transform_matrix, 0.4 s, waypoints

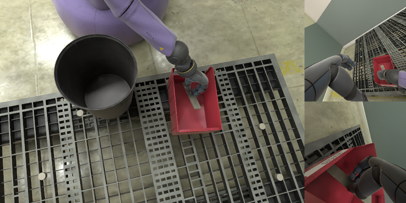R 660 -98 229, 40 -35 -85, 55 83 -8, 9, tips 17 24 105, 26 48 106, 7 48 106. L 536 -24 614, 0 0 -100, -100 0 0, 83, tips 17 11 104, 26 -92 107, 7 -92 107. Camera 707 -407 960, -15 22 -96, 64 77 7
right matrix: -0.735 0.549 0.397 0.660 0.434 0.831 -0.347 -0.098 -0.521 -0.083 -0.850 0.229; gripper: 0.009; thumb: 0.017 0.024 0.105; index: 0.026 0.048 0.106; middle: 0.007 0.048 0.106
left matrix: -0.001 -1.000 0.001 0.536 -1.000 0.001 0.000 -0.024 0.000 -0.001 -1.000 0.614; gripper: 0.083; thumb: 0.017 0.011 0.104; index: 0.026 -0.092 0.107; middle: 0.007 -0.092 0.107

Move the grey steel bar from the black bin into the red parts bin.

right matrix: -0.730 0.554 0.400 0.657 0.437 0.829 -0.349 -0.095 -0.525 -0.080 -0.847 0.216; gripper: 0.000; thumb: 0.018 0.035 0.102; index: 0.026 0.046 0.103; middle: 0.007 0.051 0.105
left matrix: -0.001 -1.000 0.001 0.536 -1.000 0.001 0.001 -0.024 -0.001 -0.001 -1.000 0.613
